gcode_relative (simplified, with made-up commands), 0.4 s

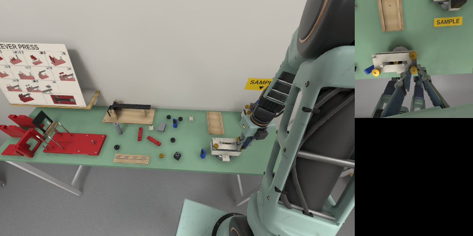R 394 -24 120, 0 0 -100, 42 -91 0, 20. Base. Camera -6 157 711, 61 18 -77, 29 -96 0

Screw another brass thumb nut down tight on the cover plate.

G91 G1 X0.0 Y0.0 Z0.0 A0.0 B0.0 C-0.4 S33.9
